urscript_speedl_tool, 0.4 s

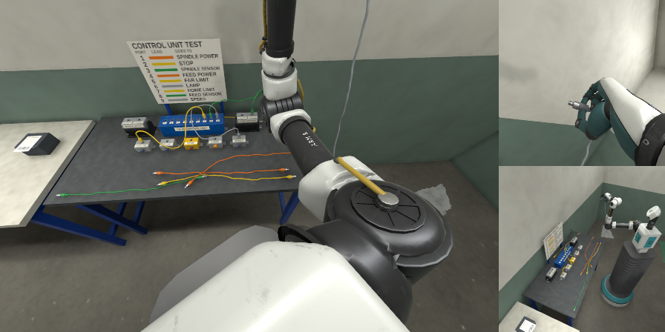R 178 16 535, 34 65 68, 28 -76 58, 2, tips 16 35 106, 18 58 108, 7 45 62, -10 43 55, -22 42 50. Base. Head -34 55. Camera 730, 0 82 57, 100 0 0

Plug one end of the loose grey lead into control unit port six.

speedl(in_tool([0.000, 0.000, 0.000, 0.00, 0.00, 0.00]), a=5)
rq_move(255)
set_thumb([0.000, 0.000, 0.000])
set_index([0.000, 0.000, 0.000])
set_middle([0.000, 0.000, 0.000])
set_ring([0.000, 0.000, 0.000])
set_little([0.000, 0.000, 0.000])
set_base([0.000, 0.000, 0.000])
set_head([0.00, 0.00])
